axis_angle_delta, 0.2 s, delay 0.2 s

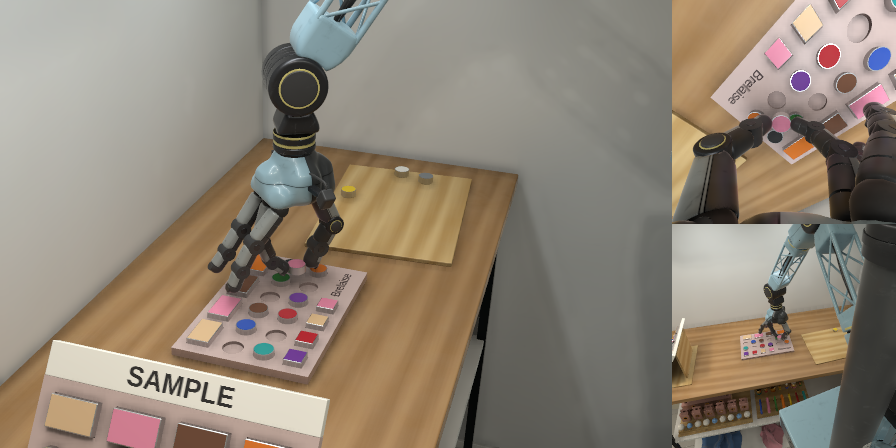R 727 21 54, 0 -1 -100, 84 54 -1, 24, tips 0 -28 176, 30 108 169, 0 19 178, -30 111 168. Camera 583 1146 694, 7 -89 -46, -100 -9 3

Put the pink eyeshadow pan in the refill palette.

position: 2.9 4.8 0.0; rotation: 0.02 -0.11 0.99 4.9; gripper: 0.9; thumb: 0.0 0.3 -0.1; index: 0.0 0.0 0.0; middle: 0.0 -0.5 -0.1; ring: 0.0 0.4 -0.3
